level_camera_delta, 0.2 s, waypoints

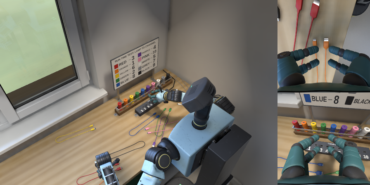R 75 1143 1125, -64 53 56, 66 0 75, 21, tips 19 -19 131, 19 18 131, -19 18 131, -19 -18 131. L -190 1262 582, 0 100 0, 69 0 -72, 20, tips 19 18 109, 19 -18 109, -19 -18 109, -19 18 109. Base. Camera 1294, -1 70 71, 100 2 0

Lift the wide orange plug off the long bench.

R500500500500500500501t500500500i500501500m500501500r500499500 L500527491500500500501t500500500i500500501m500500501r500500501 B500500500
